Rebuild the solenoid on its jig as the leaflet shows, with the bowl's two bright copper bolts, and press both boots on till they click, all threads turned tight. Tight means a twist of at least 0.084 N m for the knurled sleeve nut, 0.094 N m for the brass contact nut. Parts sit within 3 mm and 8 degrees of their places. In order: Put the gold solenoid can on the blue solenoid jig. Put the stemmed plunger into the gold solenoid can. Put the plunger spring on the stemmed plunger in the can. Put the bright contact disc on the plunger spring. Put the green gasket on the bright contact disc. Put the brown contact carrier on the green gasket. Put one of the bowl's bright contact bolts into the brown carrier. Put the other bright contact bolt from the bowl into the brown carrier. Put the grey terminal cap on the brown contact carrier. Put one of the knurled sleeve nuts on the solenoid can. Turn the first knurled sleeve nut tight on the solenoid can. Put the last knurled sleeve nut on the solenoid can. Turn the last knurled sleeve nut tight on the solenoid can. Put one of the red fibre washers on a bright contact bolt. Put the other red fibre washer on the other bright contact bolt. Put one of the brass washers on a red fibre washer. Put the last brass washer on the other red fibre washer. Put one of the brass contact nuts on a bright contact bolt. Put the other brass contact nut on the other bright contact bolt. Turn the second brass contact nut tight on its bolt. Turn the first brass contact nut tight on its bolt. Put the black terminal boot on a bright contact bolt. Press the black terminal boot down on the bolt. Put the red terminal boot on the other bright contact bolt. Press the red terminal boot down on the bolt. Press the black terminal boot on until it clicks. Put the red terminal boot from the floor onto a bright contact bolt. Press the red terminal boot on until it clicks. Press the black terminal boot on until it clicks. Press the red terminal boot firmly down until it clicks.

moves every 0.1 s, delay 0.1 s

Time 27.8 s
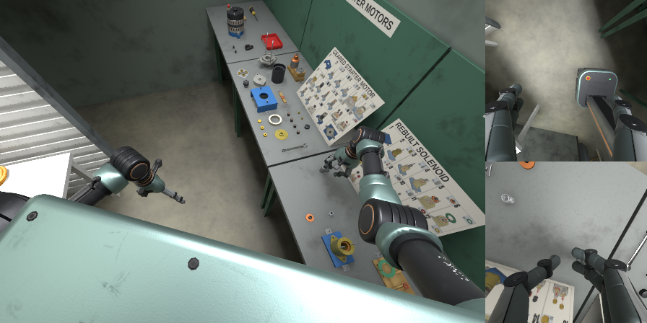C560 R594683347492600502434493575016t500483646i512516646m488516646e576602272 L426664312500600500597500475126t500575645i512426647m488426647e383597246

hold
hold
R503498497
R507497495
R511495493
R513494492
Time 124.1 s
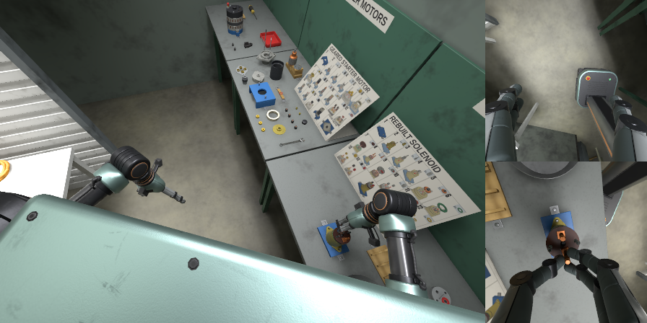C560 R589677287488599495401488489002t500489645i512510647m488505645e580620212 L426664313500600500597500475126t500575645i512426647m488426647e383598247

Rt500495500m500509501
Rm500507501
Ri500501499m500504500
Rt500499500m500502500
hold
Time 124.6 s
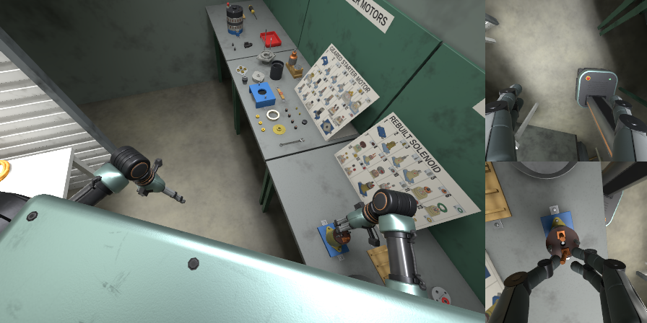C560 R589677287488599495401488489015t500484645i512516647m488515646e580620212 L426664313500600500597500475126t500575645i512426647m488426647e383598247

hold
hold
R501500500
R502500501
R503499502
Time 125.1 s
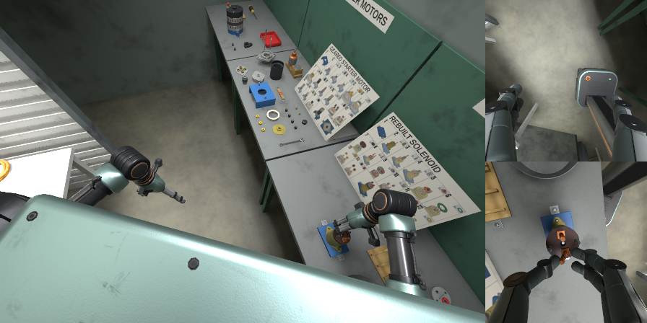C559 R589678287488599495401488489016t500483645i512516646m488515646e580620213 L426664313500600500597500475126t500575645i512426647m488426647e383598247

R503499502
hold
hold
hold
hold
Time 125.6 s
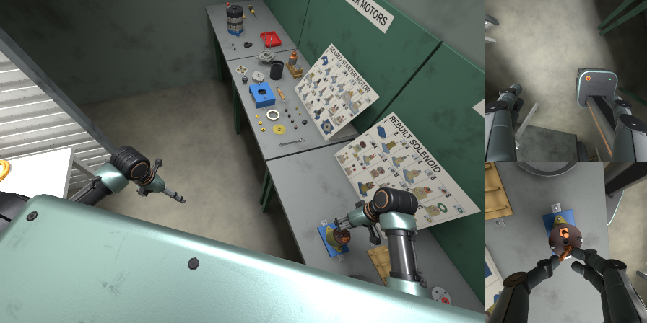C560 R590678288488599495401488489016t500483645i512516646m488515646e580620213 L426664313500600500597500475126t500575645i512426647m488426647e383598247

hold
hold
Rt500505500i500496500m500496500
R500500499
Rt500505500i500496500m500496500
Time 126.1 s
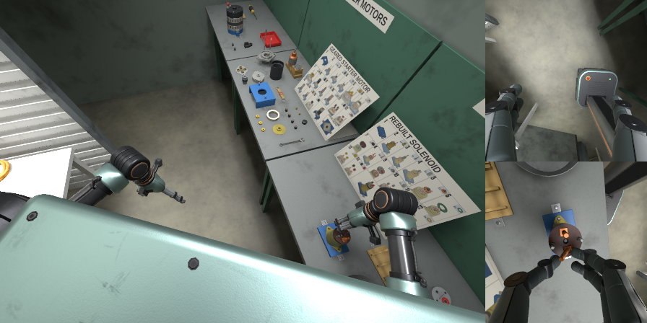C560 R590678288488599495401488489012t500485645i512514646m488514646e580620213 L426664313500600500597500475126t500575645i512426647m488426647e383598247

Rt500505500i500496500m500496500
Rt500505500i500496500m500496500
Rt500505500i500496500m500496500
Rt500501500i500498500m500495500
Rt500499500i500501500m500495500
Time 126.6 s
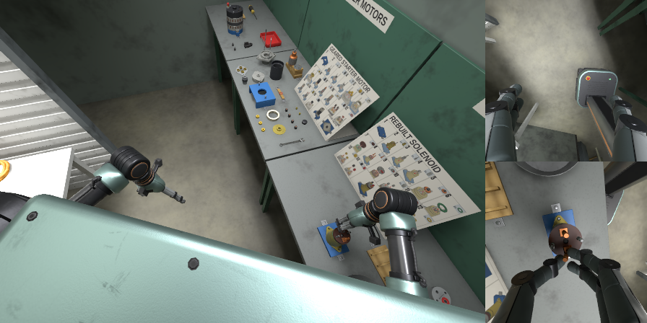C560 R590678288488599495401488489001t500491646i512510647m488507646e580620213 L426664313500600500597500475126t500575645i512426647m488426647e383598247

Rt500504498i500497499m500499499
hold
Rm500501499
R501500499i500496499
hold
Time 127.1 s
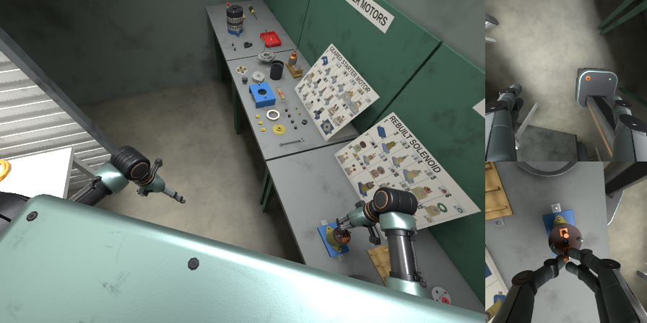C560 R590678288488599495401488489000t500492645i512510647m488506645e580620213 L426664313500600500597500475126t500575645i512426647m488426647e383598247

hold
R501499499
R501500499
R501500499
R501500499
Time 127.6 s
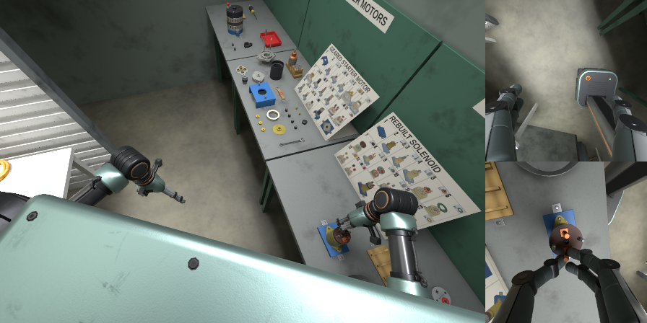C560 R590678288488599495401488489000t500492645i512510647m488506645e581620214 L426664313500600500597500475126t500575645i512426647m488426647e383598247

hold
R501500499
R502500499
hold
hold
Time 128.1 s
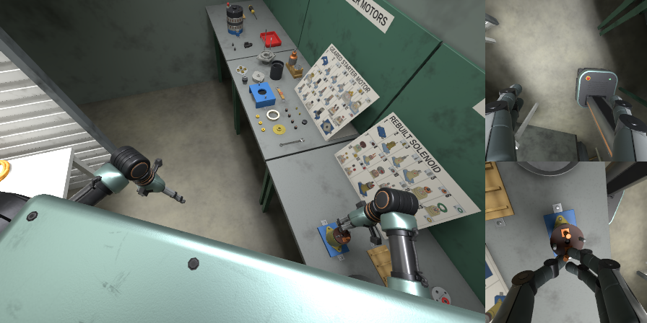C560 R591678288488599495401488489000t500492645i512510647m488506645e581619214 L426664313500600500597500475126t500575645i512426647m488426647e383598247

hold
hold
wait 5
R500499498501500498500
R499499498501500497500
R498499499501500496500
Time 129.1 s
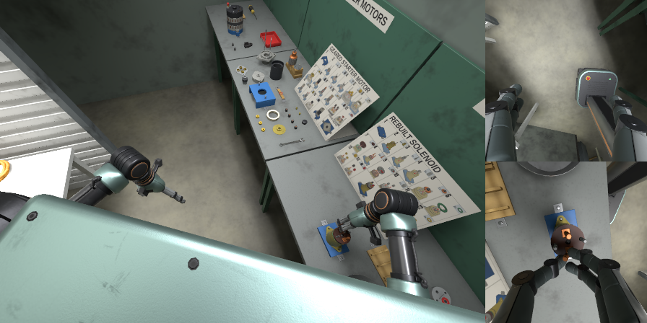C560 R591678288490599496401490489000t500492645i512510647m488506645e580620213 L426664313500600500597500475126t500575645i512426647m488426647e383598247

R498500499501500496500
R498500498502500496500
R498499498502500496500
R498499498501500495500t500502500i500495498
R498500499501500495500
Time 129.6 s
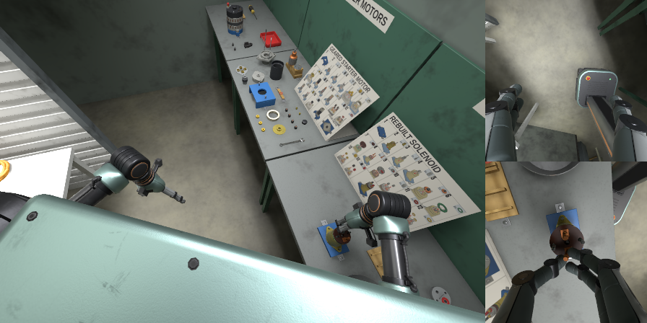C559 R590678288499600498401498489000t500492645i512510647m488506645e575621211 L426664313500600500597500475126t500575645i512426647m488426647e383598247

R498500499501500496500
R498500498501500496500
R498500498501500496500
R498500498501500496500
R499500499501500497500
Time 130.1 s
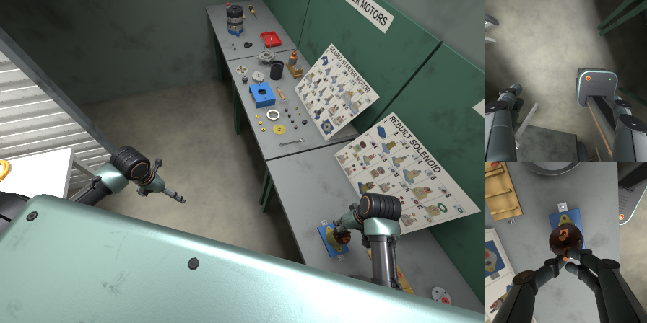C560 R589678288506600500401506489000t500492646i512510647m488506645e568622210 L426664313500600500597500475126t500575645i512426647m488426647e383598247

hold
hold
hold
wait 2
R500500499
hold
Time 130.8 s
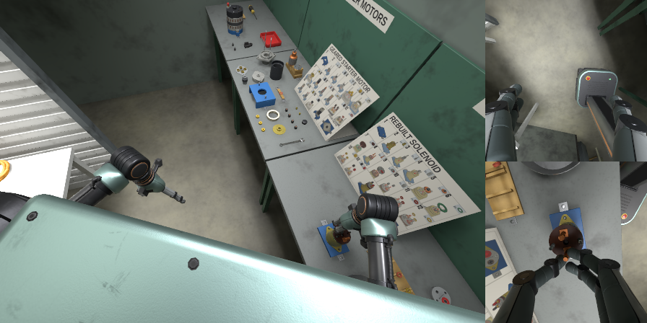C560 R588678288508600500401507489000t500492646i512510647m488506645e567622210 L426664313500600500597500475126t500575645i512426647m488426647e383598247

hold
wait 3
Rt500501499i500498499
Rt500501500i500499500
Rt500498500i500502500m500502500
Rt500497500i500503500m500503500
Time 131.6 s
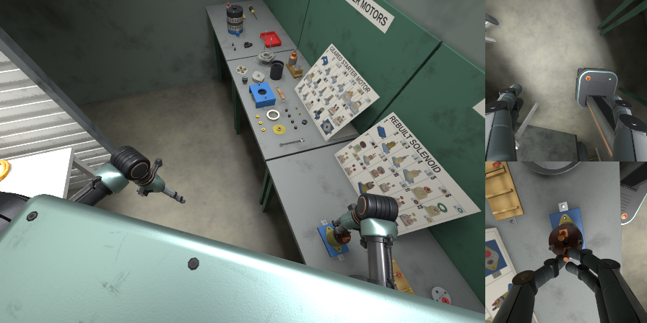C560 R588678288508600500401507489000t500492646i512510647m488506645e567622210 L426664313500600500597500475126t500575645i512426647m488426647e383598247

Rt500495500i500504500m500505500
Rt500492500i500507500m500507501
Ri500503500m500506501
Rm500505501
hold
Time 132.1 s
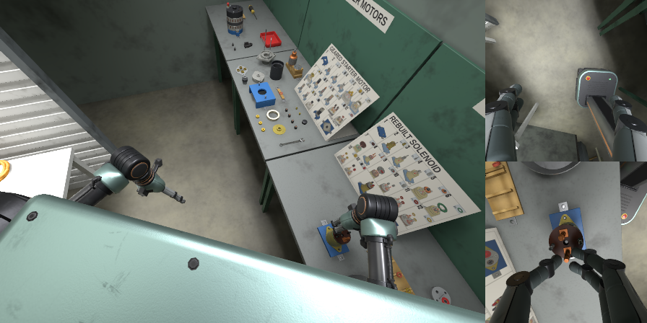C560 R588679288507600500401507489013t500484646i512516647m488513646e567622210 L426664313500600500597500475126t500575645i512426647m488426647e383598247

hold
hold
hold
R500493499t500493500i500508500m500509501
R502486498t500484500i500516500m500517501
R512481492501504501500t500477500i500523500m500524500
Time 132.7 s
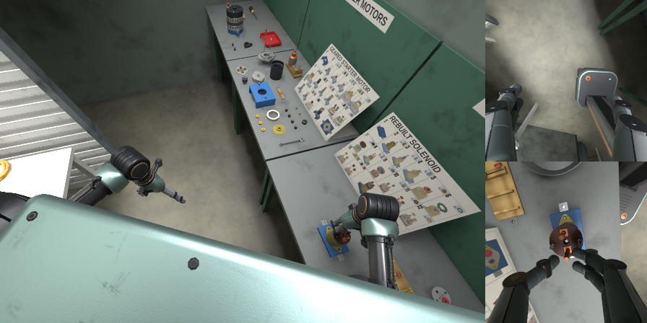C560 R589676287508600500401508489029t500476646i512522647m488522647e568622210 L426664313500600500597500475126t500575645i512426647m488426647e383598247

R524481484501508501500t500480499i500520499m500520499
R535487477501510501500i500513499m500513499
R543492473501513501500
R547498470501515502500i500503500
R548505469501515502500
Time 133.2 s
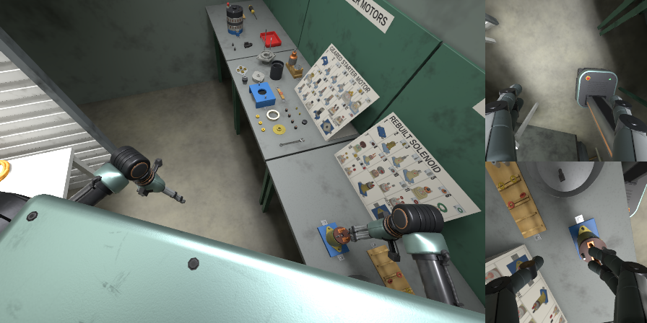C559 R607670276506600501401506510068t500456645i512542646m488542646e600606196 L426664313500600500597500475126t500575645i512426647m488426647e383598247

R549511468501515502500
R547516469501516502500
R546519471501516501500
R548521470501516501500
R546520471501515501500
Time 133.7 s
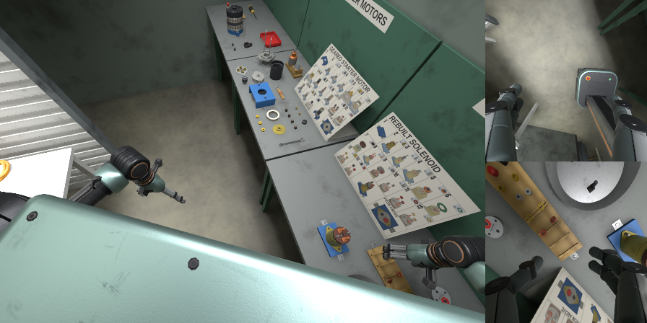C559 R634679259503600501408502539069t500456645i512542646m488542646e620582190 L426664313500600500597500475126t500575645i512426647m488426647e383598247

R547520470500515501500
R547520470500515501500
R546520471501515501500
R546521470500515501500
R542519472500514501500
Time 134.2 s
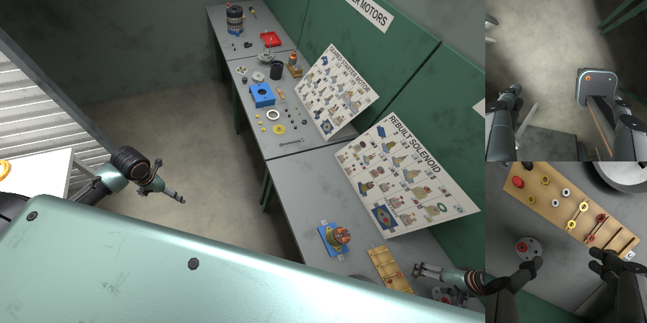C559 R660691243500600501423499564069t500456645i512542646m488542646e619585194 L426664313500600500597500475126t500575645i512426647m488426647e383598247

R536516477500512500500
R528513481500509500500
R517510487499506500500
R507508494
R501505498
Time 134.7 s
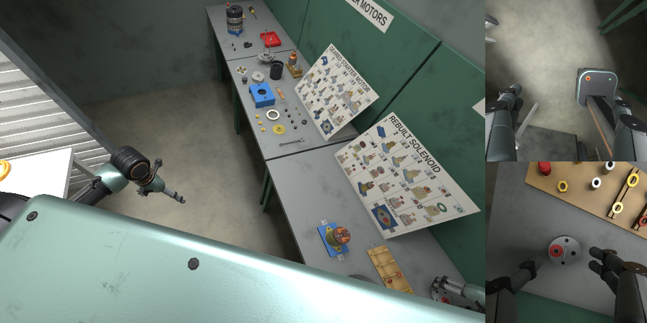C559 R673698235498600501434498575069t500456645i512542646m488542646e617593204 L426664313500600500597500475126t500575645i512426647m488426647e382598247

R499502499
hold
hold
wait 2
R499498500
hold
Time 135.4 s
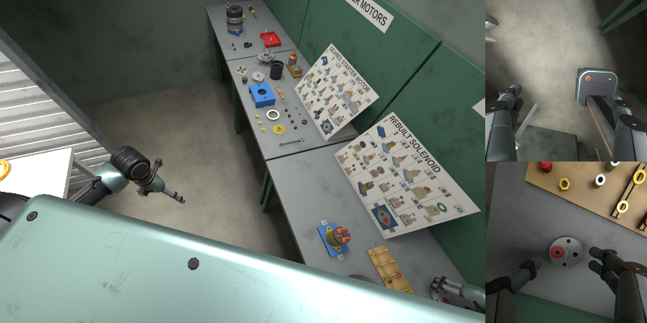C559 R673699235499600501434499575069t500456645i512542646m488542646e617593204 L426664313500600500597500475126t500575645i512426647m488426647e383598247

hold
R499503499
R499509499
R499512499
R499511499
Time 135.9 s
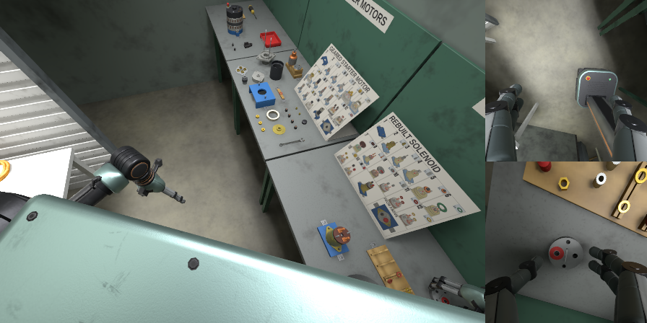C559 R673702235499600501434499575069t500456645i512542646m488542646e616596208 L426664313500600500597500475126t500575645i512426647m488426647e383598247

R499508500
R498505500
R498503499
hold
hold
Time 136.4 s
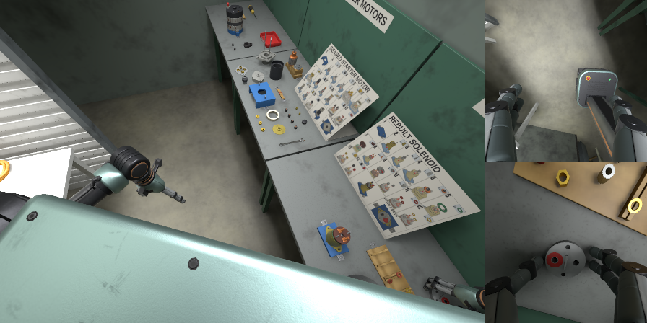C559 R673705234499600501434499575069t500456645i512542646m488542646e615598211 L426664313500600500597500475126t500575645i512426647m488426647e383598247

hold
Rt500500501
hold
Rt500505500i500495500m500495500
R500500499501500500500t500505500
Ri500495500m500495500
Rt500505500i500495500m500495500
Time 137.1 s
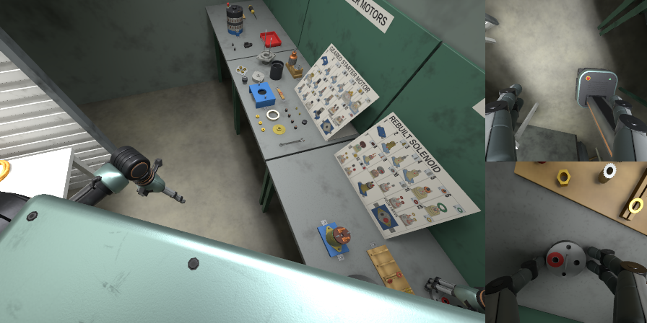C559 R673705234499600501434499575062t500459645i512538646m488538646e615598211 L426664313500600500597500475126t500575645i512426647m488426647e383598247

Rt500505500i500495500m500495500
Rt500505500i500495500m500495500
Rt500505500i500495500m500495500
Rt500501500i500495500m500500501
Rt500503500i500499500m500499500
Rt500505499i500498499m500497499
hold
Rt500506499
Ri500497500
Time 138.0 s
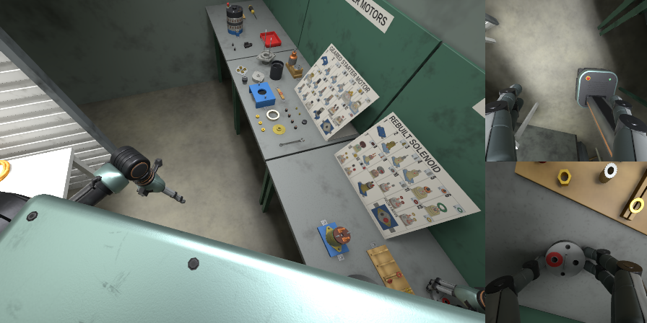C559 R673705234499600501434499575055t500461645i512533646m488533646e615598211 L426664313500600500597500475126t500575645i512426647m488426647e383598247

hold
Rm500497500
R499497500
R499491501
R493486504500501500500
R481484510500502500500
R471482515500502500500
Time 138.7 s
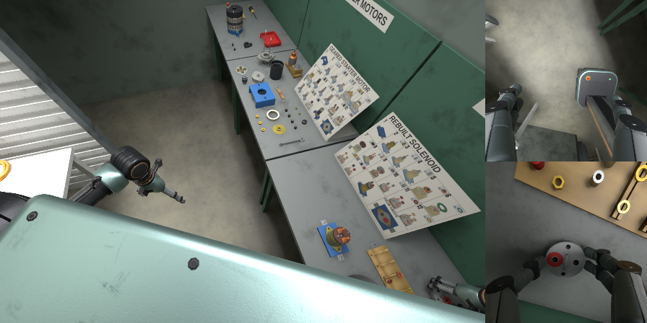C559 R669701237499600501435499576055t500462645i512534647m488534647e615594202 L426664313500600500597500475126t500575645i512426647m488426647e382598247

R462479520501503500500
R456477524501504501500
R453476526500504501500
R454476527500504501500
R454476527501504501500
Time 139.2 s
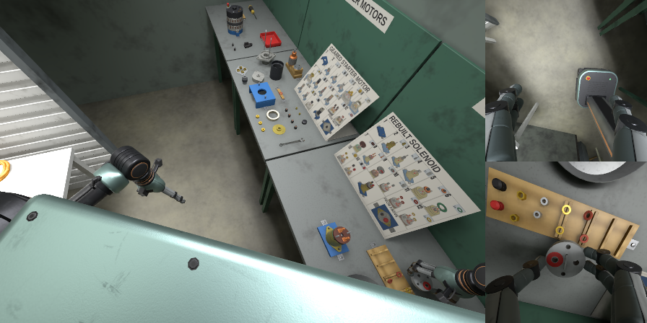C559 R646689250500600501440499580055t500462645i512534647m488534647e619584191 L426664313500600500597500475126t500575645i512426647m488426647e383598247

R453476527501504501500
R455476525500504501500
R455476525500504501500
R455476526500504501500
R454477527500504501500
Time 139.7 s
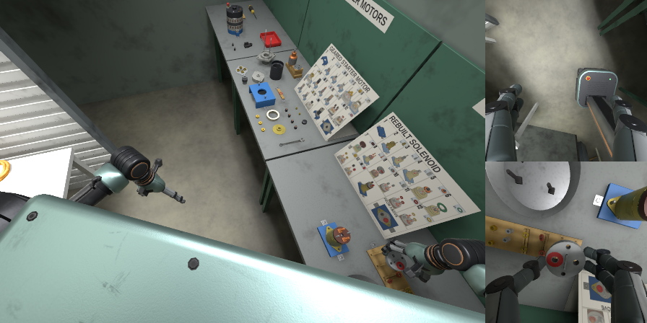C559 R621676264499600501446498584055t500462645i512534647m488534647e616587190 L426664313500600500597500475126t500575645i512426647m488426647e383598247

R454480526500503500500
R453482526501503500500
R454487526501504500500
R458493524500504500500
R464497520500503501500
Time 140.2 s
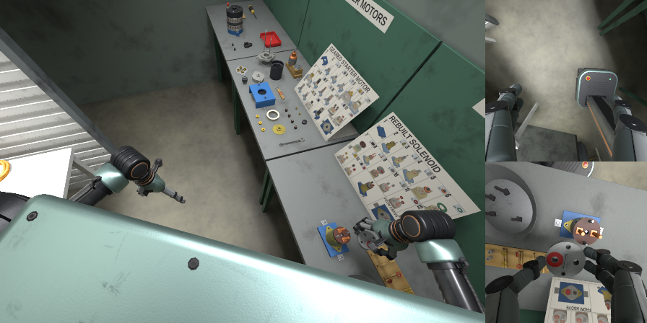C559 R597668279499600502452498588055t500462645i512534647m488534647e593611198 L426664313500600500597500475126t500575645i512426647m488426647e383598247

R473500515
R484504508500501500500
R495506501
R500504499
hold
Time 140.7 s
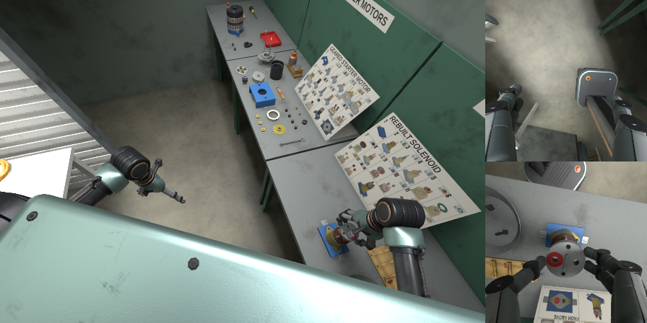C560 R589670283499600502454498589055t500462645i512534647m488534647e580618203 L426664313500600500597500475126t500575645i512426647m488426647e383598247

hold
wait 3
R500499499
hold
hold
R500503499
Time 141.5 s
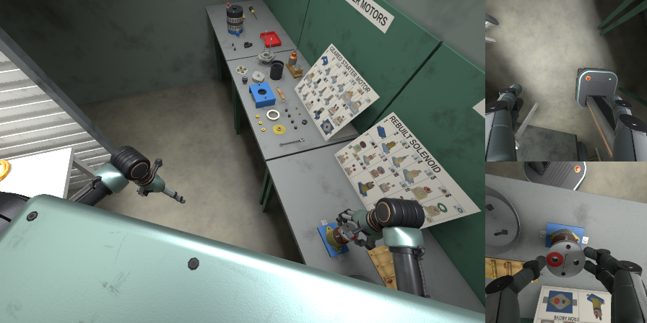C559 R589670283499600502454498589055t500462645i512534647m488534647e580618203 L426664313500600500597500475126t500575645i512426647m488426647e383598247

R500506498500499500500
R500506498
R500506499500500499500
R500505499
R500506499
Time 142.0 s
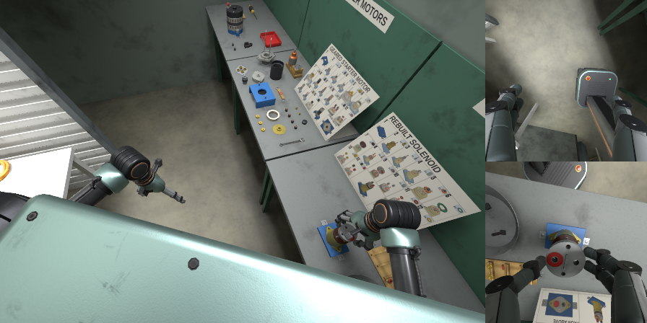C559 R589673283500600502454498589055t500462645i512534647m488534647e578619203 L426664313500600500597500475126t500575645i512426647m488426647e383598247

R500509499
R500511499
R500513499
R500513499
R500509499
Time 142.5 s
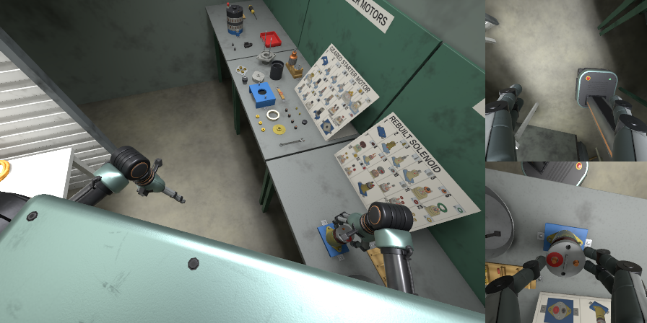C559 R589679283500600502454498589055t500462645i512534647m488534647e575619203 L426664313500600500597500475126t500575645i512426647m488426647e383598247

R500505499
R500502499
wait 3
Rt500503500
Rt500501500i500499500m500499500
Rt500499500i500501500m500501500
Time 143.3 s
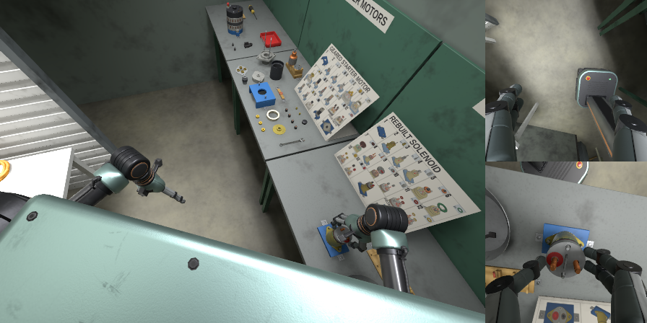C559 R589681283500600502454498589055t500462645i512534647m488534647e575619203 L426664313500600500597500475126t500575645i512426647m488426647e383598247

Rt500498500i500502500m500503500
Rt500497500i500504500m500504500
Rt500496500i500505500m500505500
Rt500496500i500507500m500507500
Rt500498500m500505500
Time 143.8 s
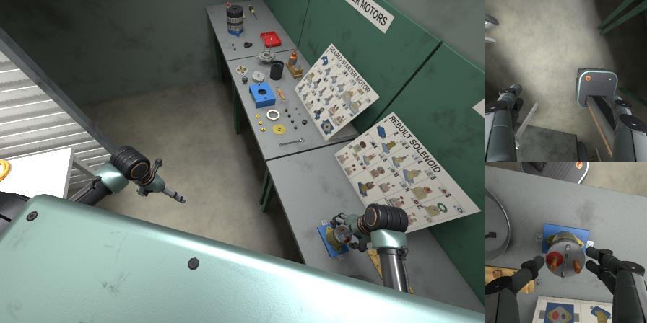C559 R589681283500600502454498589065t500457645i512539647m488539647e575619203 L426664313500600500597500475126t500575645i512426647m488426647e383598247

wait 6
R501500499
hold
hold
hold
R500495499
R500490499
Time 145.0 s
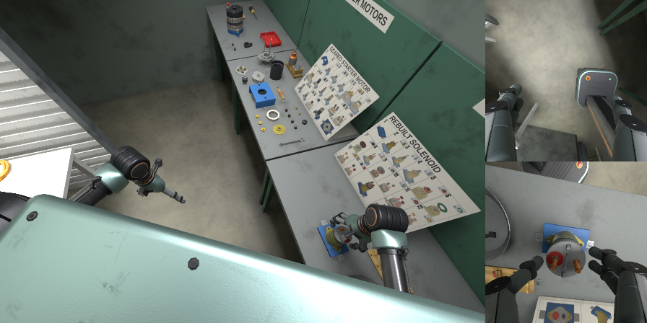C559 R589681283500600502454498589068t500457645i512542647m488542647e575619203 L426664313500600500597500475126t500575645i512426647m488426647e383598247

R500489499
R500491499
hold
R500498499
hold
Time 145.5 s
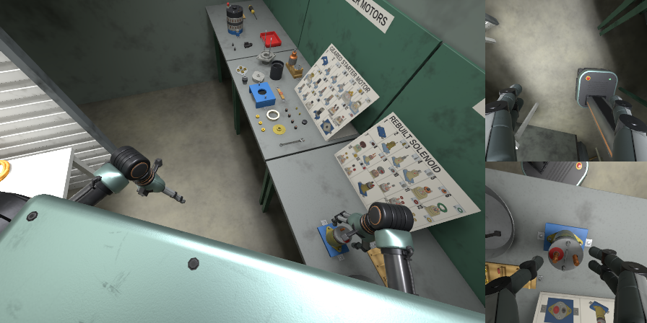C559 R589677282500600502454498589068t500457645i512542647m488542647e576619203 L426664313500600500597500475126t500575645i512426647m488426647e383598247

hold
R501494499t500505500i500496500m500496500
R504487498500499500500t500512500i500488500m500488500
R515481495500497500500t500512500i500488500m500488500
R527480491500495500500t500512500i500488500m500488500
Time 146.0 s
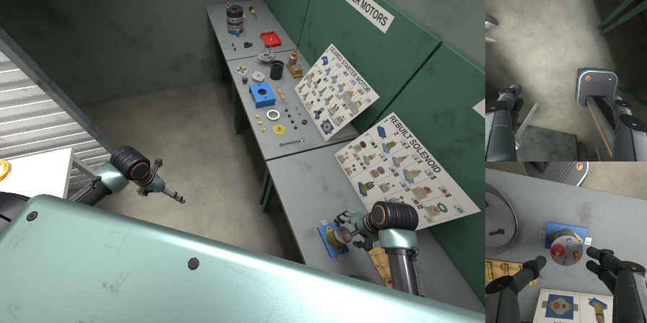C560 R592672282500600502452498588051t500466645i512534647m488533647e583617202 L426664313500600500597500475126t500575645i512426647m488426647e383598247

R536497488500493500500t500512500i500488500m500488500
R541516487500492501500t500512500i500488500m500488500
R541527487500493501500t500502500i500498500m500498500
R538529488501493500500t500505499i500496499m500496499
R531526489501494499500t500502500i500498500m500498500
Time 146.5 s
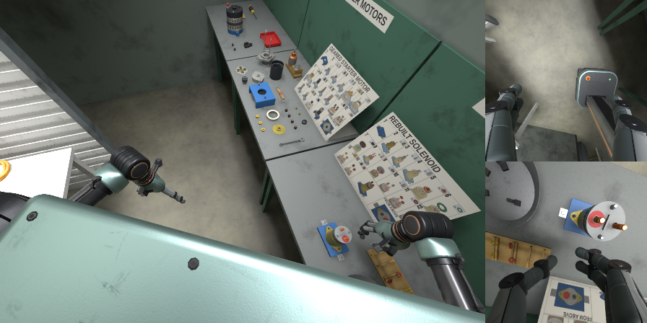C559 R613680276499600502440498580028t500477645i512523647m488522647e601606198 L426664313500600500597500475126t500575645i512426647m488426647e383598247

R523519492500495499500t500504499i500496499m500496499
R516513495t500503499i500497499m500496499
R510508496500498500500t500500501i500499500m500499500
R504503497t500503500i500498500m500498500
R501500499t500501501i500499501m500499501
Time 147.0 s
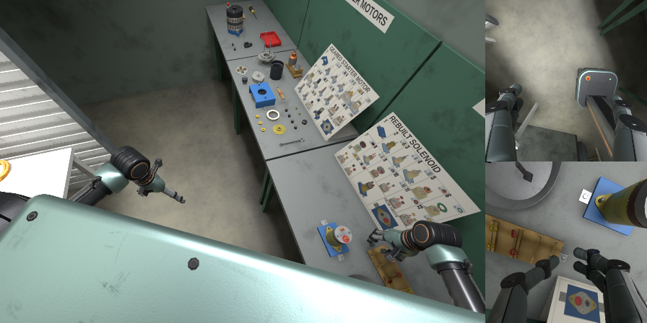C559 R621687273499600502436498577021t500481645i512519646m488518646e603605198 L426664313500600500597500475126t500575645i512426647m488426647e383598247

Rt500502499i500499500m500499500
Rt500504499i500497499m500497499
Rt500499500i500499500m500499500
Rt500499501
Rt500498501 B497499500
B486496500
B472492500
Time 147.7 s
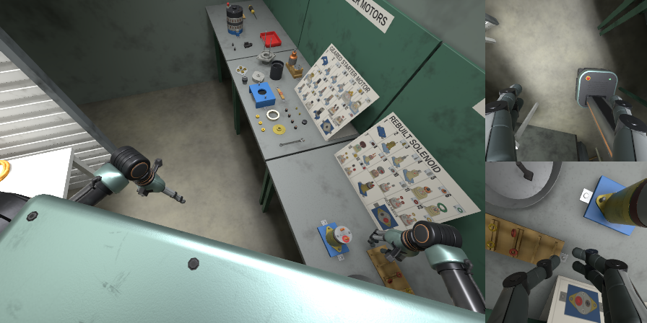C560 R621687272499600501436498577018t500482645i512517646m488517646e603605196 L426665312500600500597500475126t500575645i512426647m488426647e383598244

B458489499
B450486499
B445485499
B446485500
B452487499
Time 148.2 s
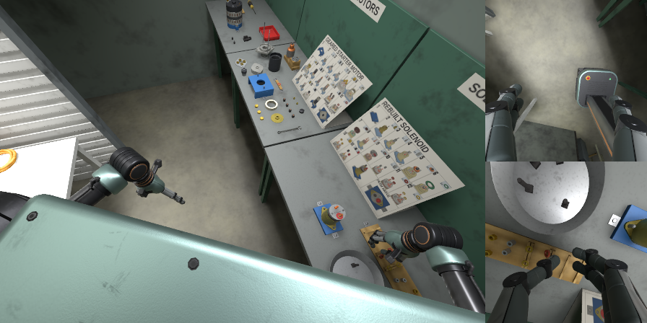C559 R621687272499600502436498577018t500482645i512517646m488517646e603604198 L426664312500600500597500475126t500575645i512426647m488426647e382597247

B461489499
B475493500
B489497500
hold
hold
